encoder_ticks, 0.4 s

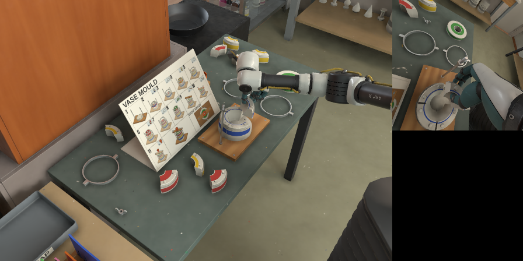R joints 8 60 69 40 -102 136, 287 -698 152, 24 3 -97, -88 -42 -23, 24, tips 15 27 124, 24 66 125, 6 66 125, -10 43 56, -22 42 51. Torso joints 444. Base. Camera 665 375 1148, -11 -68 -72, -99 15 0
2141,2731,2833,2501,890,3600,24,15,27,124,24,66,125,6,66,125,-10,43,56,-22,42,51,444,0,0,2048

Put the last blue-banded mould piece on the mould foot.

2137,2721,2816,2504,900,3615,10,17,46,118,22,55,122,5,59,122,-10,43,56,-22,42,51,444,0,0,2048
